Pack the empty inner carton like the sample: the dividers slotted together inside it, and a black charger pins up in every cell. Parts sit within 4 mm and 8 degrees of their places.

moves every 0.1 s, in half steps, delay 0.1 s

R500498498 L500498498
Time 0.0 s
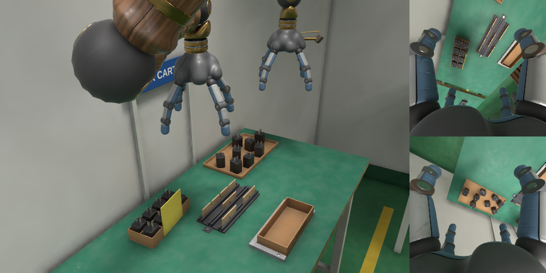C527 R570597547500600500420500440195t500390679i609500679m500609679r391500679e660476533 L494595463500600500580500560195t500610679i610500679m500390679r390500679e471530361

R500502496 L502502498
R500514496e494518500 L502514496e500514506
R500528496e494534500 L500530496e500532504
R500540496e494546500 L500542498e500542504
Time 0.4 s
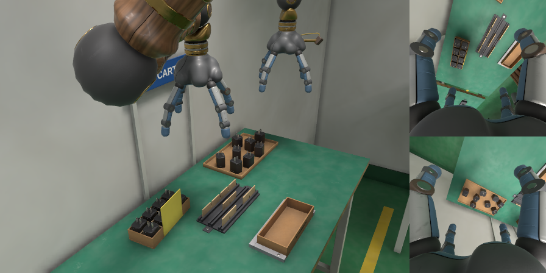C527 R570600547500600500420500440195t500390679i609500679m500609679r391500679e660477532 L494597463500600500580500560195t500610679i610500679m500390679r390500679e471531361

R500550498e492552498 L500550498e502544504
R502550498e492552498 L500548498e502542504
R502540498e494544500 L500540498e500540504
R500534498e494540500 L500536498e498538506
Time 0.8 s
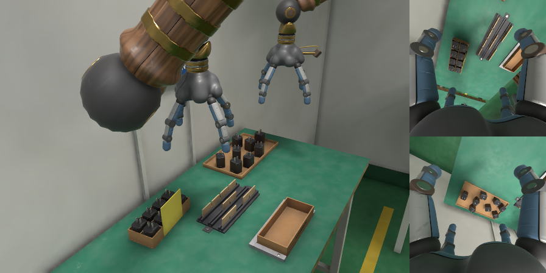C527 R570611547500600500420500440195t500390679i609500679m500609679r391500679e660487532 L494608463500600500580500560195t500610679i610500679m500390679r390500679e471541361

R500538496e494544500 L502538496e500540506
R500540496e494546500 L500540496e500540504
R500536498e494544500 L500538498e500540506
R500536498e494542500 L500538498e500540506
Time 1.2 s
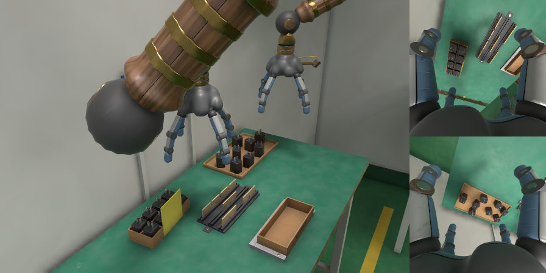C527 R570619547500600500420500440195t500390679i609500679m500609679r391500679e660496532 L494617463500600500580500560195t500610679i610500679m500390679r390500679e471550361

R500534498e494540502 L500536498e498538506
R500524498e496532502 L500524498e494532506
R500508498 L500508498
L502500496
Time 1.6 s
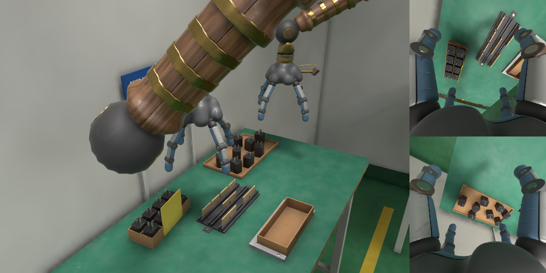C527 R570626547500600500420500440195t500390679i609500679m500609679r391500679e660504532 L494623463500600500580500560195t500610679i610500679m500390679r390500679e471558361

R502498496
hold
L500500498
hold
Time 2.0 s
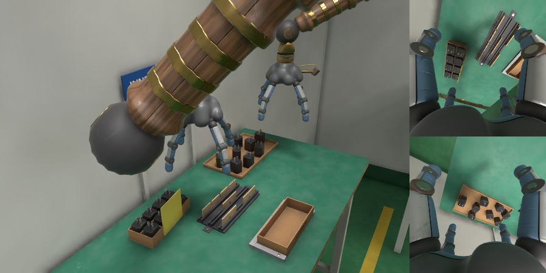C527 R570626547500600500420500440195t500390679i609500679m500609679r391500679e660504533 L494623463500600500580500560195t500610679i610500679m500390679r390500679e471559361

Ri506500498r494500498
Ri516500493r484500493
Ri524500488r476500488
Ri528500482r472500482
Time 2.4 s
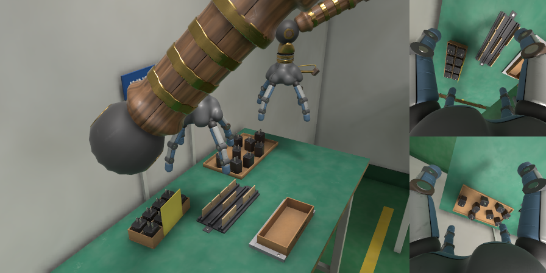C527 R570626547500600500420500440195t500390679i620500675m500609679r380500675e660504533 L494623463500600500580500560195t500610679i610500679m500390679r390500679e471559361

Ri519500487r481500487
Ri513500490r487500490
hold
R500498498
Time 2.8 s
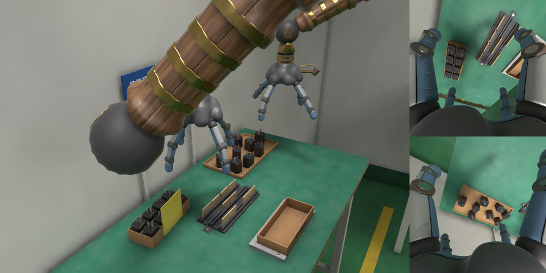C527 R570626547500600500420500440195t500390679i644500659m500609679r356500659e660504533 L494623463500600500580500560195t500610679i610500679m500390679r390500679e471559361

hold
Li506500498r494500498
Li516500493r484500493
Li526500486r474500486
Li528500483r472500483
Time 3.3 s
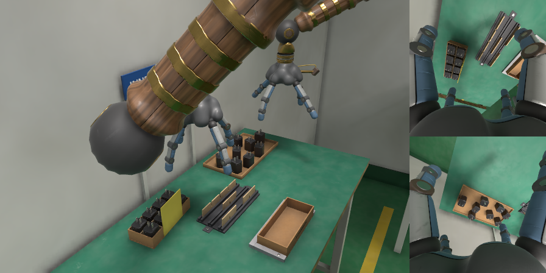C527 R570626547500600500420500440195t500390679i646500658m500609679r354500658e660504533 L494623463500600500580500560195t500610679i620500675m500390679r380500675e471559361

hold
Li511500491r489500491
hold
Li503500497r497500497
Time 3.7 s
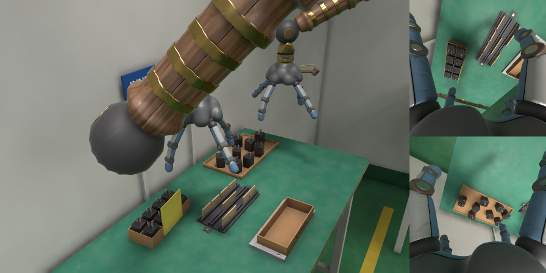C527 R570626547500600500420500440195t500390679i646500658m500609679r354500658e660504533 L494623463500600500580500560195t500610679i643500660m500390679r357500660e471559361

Lt500501499i505500496m500501499r495500496
Lt500486505m500515505
Lt500476507m500516504
Lt500476507m500516504
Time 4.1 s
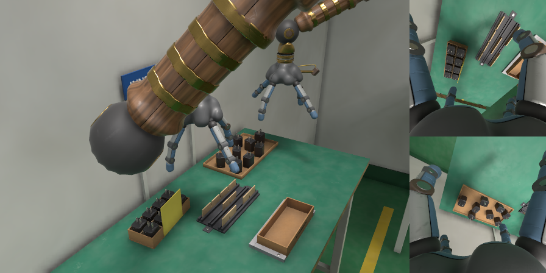C527 R570626547500600500420500440195t500390679i646500658m500609679r354500658e660504533 L494623463500600500580500560185t500602682i646500657m500397681r354500657e471559361

Lt500475504m500516503
Lt500475503m500516503
Lt500475501m500516502
Lt500475499m500516501
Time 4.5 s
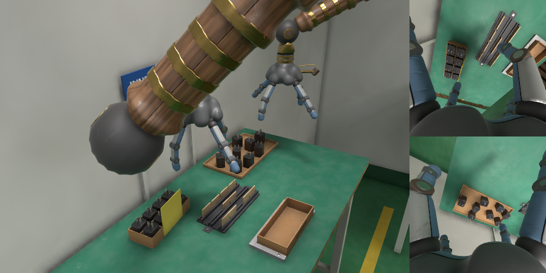C527 R570626547500600500420500440195t500390679i646500658m500609679r354500658e660504533 L494623463500600500580500560132t500569688i647500656m500417685r353500656e471559361

Lt500475497m500516500
Lt500474495m500516500
Lt500474492m500516499
Lt500482494m500515499
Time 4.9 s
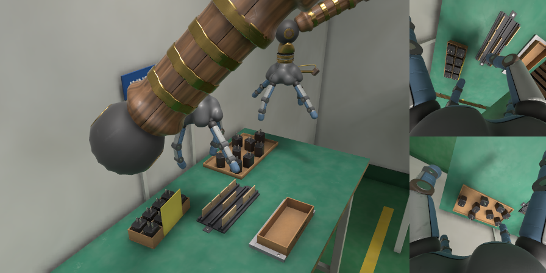C527 R570626547500600500420500440195t500390679i646500658m500609679r354500658e660504533 L494623463500600500580500560080t500536684i647500656m500437685r353500656e471559361

Lm500514498
Lm500513498
Lm500512498
L500498496m500511499
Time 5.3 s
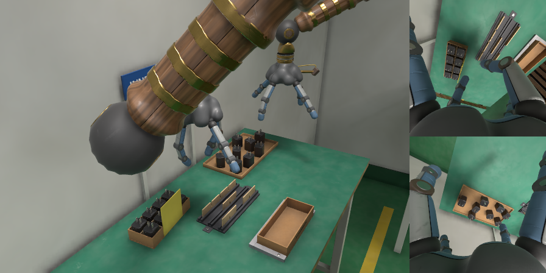C527 R570626547500600500420500440195t500390679i646500658m500609679r354500658e660504533 L494623463500600500580500560049t500523679i647500656m500454683r353500656e471559361

Lm500510499
Lm500510499
L502498496m500511498
Lm500511497
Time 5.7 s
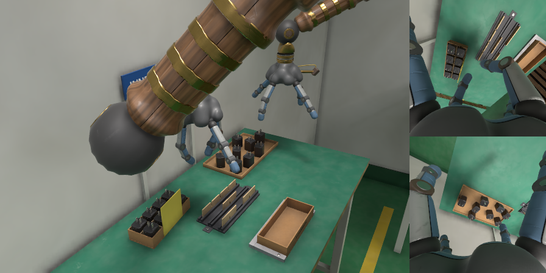C527 R570626547500600500420500440195t500390679i646500658m500609679r354500658e660504533 L494623462500600500580500560037t500522679i647500656m500466682r353500656e471559361

Lm500510497
Rt500506500m500495500 L508500502500508500500t500495500i499500501m500509498r501500501
Rt500511500m500489500 L522500509500524500500m500507499
Rt500512500m500489500 L534500513500534500500t500498499m500502499
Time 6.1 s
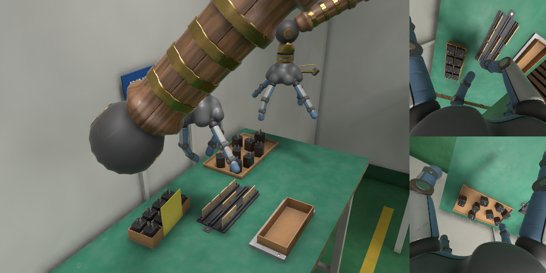C527 R570626547500600500420500440192t500394679i646500658m500606679r354500658e660504533 L496623463500600500583500556022t500520679i647500657m500478679r353500657e471559361

Rt500509500m500489500 L534504513500536500500t500495497i497500503m500509496r503500503e489484532
Rt500506500m500489500 L530514511502536500500t500499500i499500500m500502500r501500500e489484528
Rt500505500m500489500 L524528509502536500500t500497499i499500501m500504498r501500501
Rt500505500m500489500 L520536507500536500500t500494497i497500503m500508495r503500503
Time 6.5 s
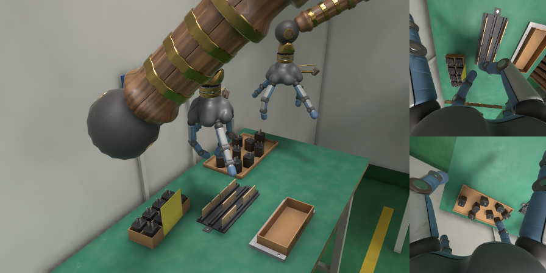C527 R570626547500600500420500440165t500406679i646500658m500591679r354500658e660504533 L503626466500600500595500531013t500516678i644500659m500483678r356500659e468556367

Rt500507500m500489500 L516542505500536498500t500501501i504500496m500499501r496500496
Rt500507500m500489500 L512546502500536498500i503500497r497500497
Rt500508500m500489500 L508548500500536500500e495492516
Rt500508500m500489500 L506546500502536500500t500502501e493490518
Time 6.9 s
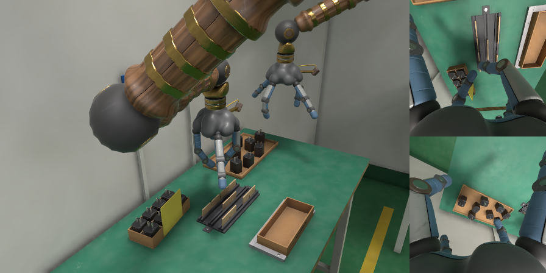C527 R570626547500600500420500440144t500415679i646500658m500578679r354500658e660504533 L506636468500600499600500503013t500516679i645500658m500484678r355500658e468555371

Rt500508500m500489500 L506546500502536500500t500501500e495492516
Rt500508500m500488500 L504548498502536500500e499494516
Rt500508500m500488500 L504548498500536498500
Rt500508500m500488500 L502546498500536498500
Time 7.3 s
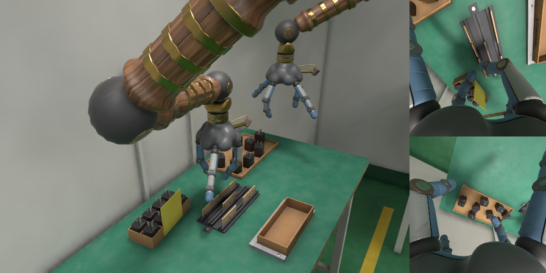C527 R570626547500600500420500440120t500425679i646500658m500564679r354500658e660504533 L507647468500600500597500475015t500518679i646500657m500483678r354500657e467553374

Rt500510500m500487500 L500546498502534500500
Rt500512500m500487500 L500542498502534500500
Rt500512500m500487500 L500536498500536500500e499490524
Rt500513500m500487500 L500524498500528500500e497488522
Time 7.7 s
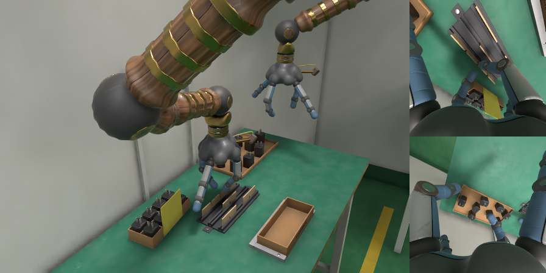C527 R570626547500600500420500440092t500438679i646500658m500549679r354500658e660504533 L507657468500600500586500449015t500518679i646500657m500483678r354500657e468553377

Rt500513500m500487500 L500508498
Rt500513499m500487499 L500500496502502500500
Rt500513499m500486499 L500498496
Rt500513500m500487500 L500498496500500500500
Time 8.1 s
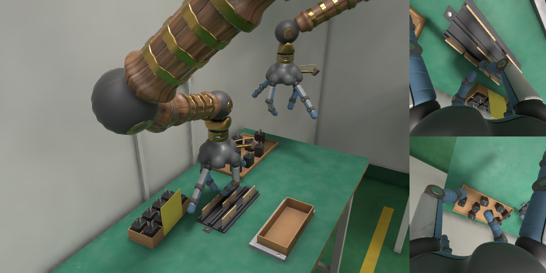C527 R570626547500600500420500440060t500454679i646500658m500534679r354500658e660504533 L507659468500600500581500442015t500518679i646500657m500483678r354500657e467551379

Rt500511500m500488500
Rt500511500m500494500
R500496496t500512500m500494499
Rt500512500
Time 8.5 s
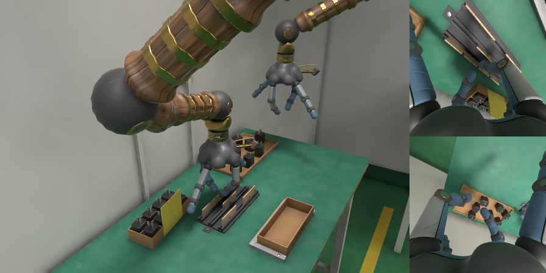C527 R570626547500600500420500440033t500469679i646500658m500522679r354500658e660504533 L507659468500600500581500442015t500518679i646500657m500483678r354500657e467551379

Rt500509500m500499500
Rt500505497i498500502m500489495r502500502
Rt500502500i500500499m500499500r500500499
Rt500503499i499500500m500496498r501500500 L502500498t500497500m500502500
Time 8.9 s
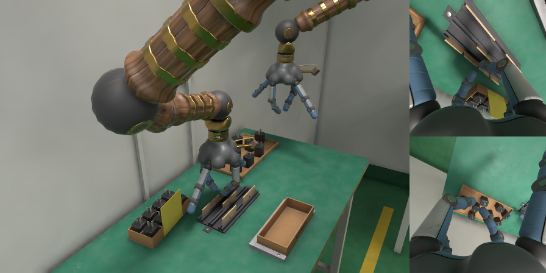C527 R570626547500600500420500440015t500480677i645500658m500515677r355500658e661504533 L507659468500600500581500442015t500518679i646500657m500483678r354500657e467551379

Rt500509496i496500503m500490494r504500503 L502512498t500495500m500504500
Rt500500501i502500499m500503502r498500499 L500524498t500495500
Rt500501500i501500500m500499500r499500500 L500522496t500495500m500505500
Rt500504498i495500504m500494497r505500504 L498516498t500495500m500505500
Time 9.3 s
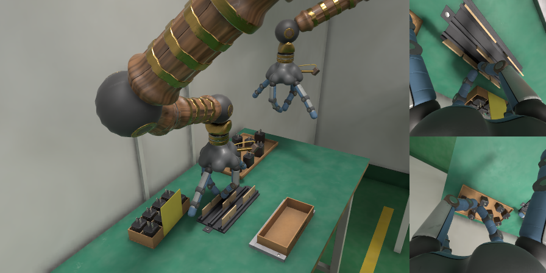C527 R570626547500600500420500440008t500484677i645500658m500512676r355500658e660504533 L507663468500600500581500442007t500513679i646500657m500486679r354500657e469552380

Rt500499501i500500499m500504502r500500499 Lt500495500m500505500
Ri502500498r498500498 Lt500495500m500505500
Lt500496497i499500501m500507496r501500501
Rm500504502 L500494496t500486491i494500505m500521486r506500505
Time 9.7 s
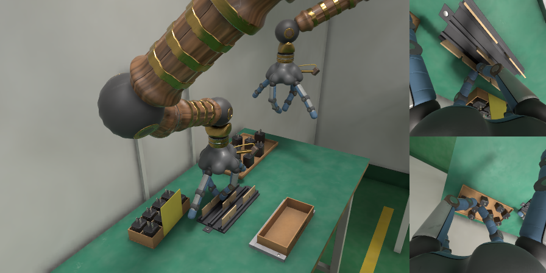C527 R570626547500600500420500440012t500483678i645500658m500515678r355500658e660504533 L507664468500600500581500442000t500508680i646500657m500489680r354500657e469553380

L500470496t500478483i493500506m500532474r507500506
L502444496t500475482i492500506m500534472r508500506e480478499
L514444489500498500500i492500506m500534473r508500506e482480497
L531460475500496500500i492500506r508500506e492494490
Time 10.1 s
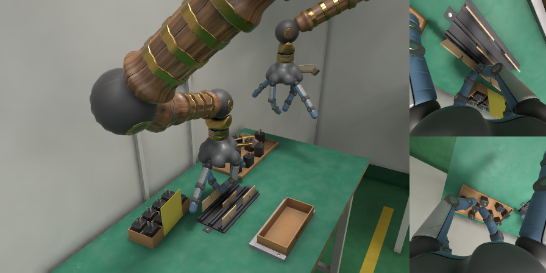C527 R570626547500600500420500440015t500483678i646500657m500517679r354500657e660504533 L507656468500600500581500442000t500507678i638500664m500492678r362500664e467551379

L558478458500492500500i492500505r508500505e505512480
L576490443500486500500i492500505r508500505e515526475
L589498435498484500500i492500505r508500505e523534473
L587500435498482500500i492500505r508500505e527536475
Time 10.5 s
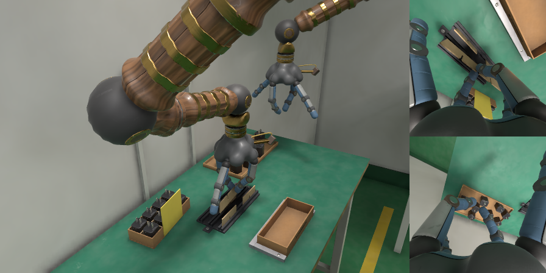C527 R570626547500600500420500440015t500483679i646500657m500517679r354500657e661504533 L521652458500600501586500449000t500507678i628500670m500492678r372500670e467553373

L588500437500482498500i491500505r509500505e529536475
L586500437500482500500e531536475
L587500435498484500500i495500502r505500503e533534479
L582504439498486500500i496500502r504500502e533532483
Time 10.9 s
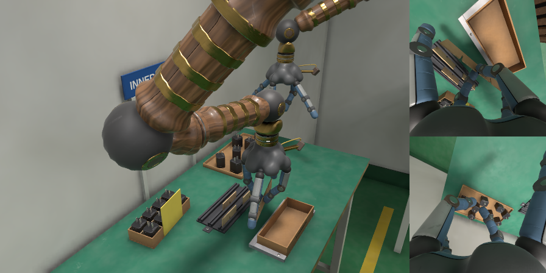C527 R570625547500600500420500440015t500483679i646500657m500517679r354500657e660504533 L540652445500600501592500461000t500507678i619500676m500492678r381500676e473561367

L566512452500490500500
L545518466500494500500
L521512481
L504504492
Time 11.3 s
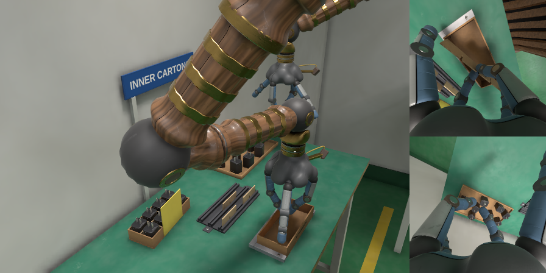C527 R570625547500600500420500440015t500483679i646500657m500517679r354500657e660504533 L553655435500600500595500467000t500507678i616500677m500492678r384500677e480567363

hold
hold
R500498496 L500510498500498500500
L500520498
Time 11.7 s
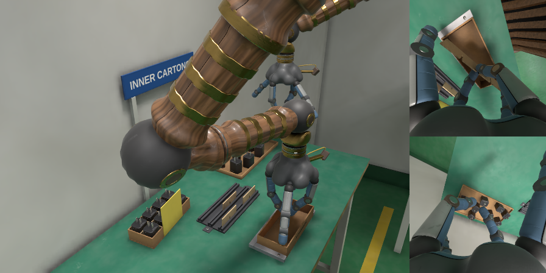C527 R570626547500600500420500440015t500483679i646500657m500517679r354500657e660504533 L553655435500600500595500467000t500507678i616500677m500492678r384500677e480567363

L500520498
L500514498500504498500
L500512498500518500500
L500514498500532500500
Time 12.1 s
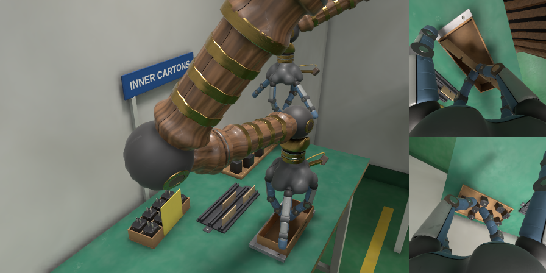C527 R570626547500600500420500440015t500483679i646500657m500517679r354500657e660504533 L553660435500600500594500465000t500507678i616500677m500492678r384500677e481568363

L500516498500536500500
L498516496500534500500
L500514496500520498500
L500512496
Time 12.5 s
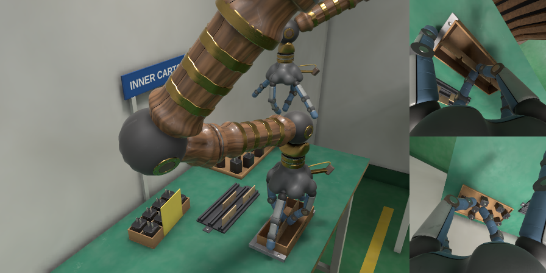C527 R570626547500600500420500440015t500483679i646500657m500517679r354500657e660504533 L553663435500600499582500443000t500507678i616500677m500492678r384500677e478565369

L500506498500500500500e498498508
hold
L498500498
hold
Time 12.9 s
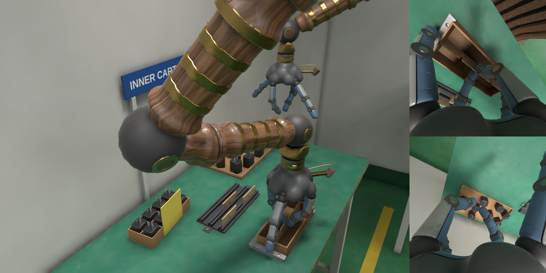C527 R570626547500600500420500440015t500483679i646500657m500517679r354500657e660504533 L553665435500600499582499442000t500507678i616500677m500492678r384500677e478564370

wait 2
L500502498t500487492m500518488
L500504498t500499500m500501500
Lt500501500m500499500
Lt500502500m500499500
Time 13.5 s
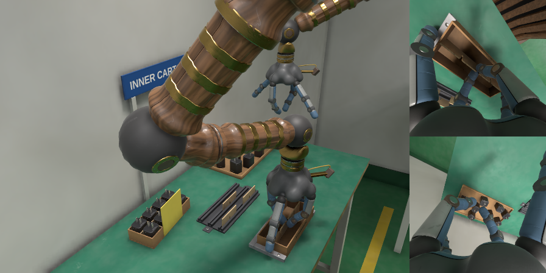C527 R570626547500600500420500440015t500483679i646500657m500517679r354500657e660504533 L553665435500600499582499443000t500508678i616500677m500491678r384500677e478564370

Lt500502499m500499499
L500494498t500502499m500498499
L500468498t500508500i512500493m500493500r488500493
L496444500i517500491m500492501r483500491
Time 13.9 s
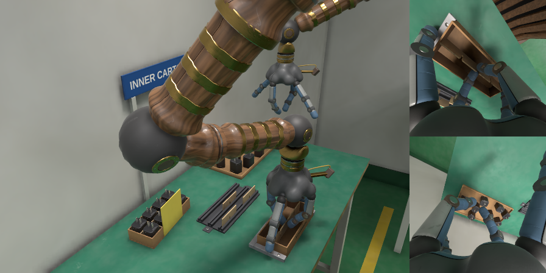C527 R570626547500600500420500440015t500483679i646500657m500517679r354500657e660505533 L553665435500600499582499443002t500511678i616500677m500489678r384500677e478564370

L478450511i523500485m500495501r477500486
L453468524i517500488r483500488
L428484539i512500490r490500492e468468507
L414494549i507500494r495500496e468464509
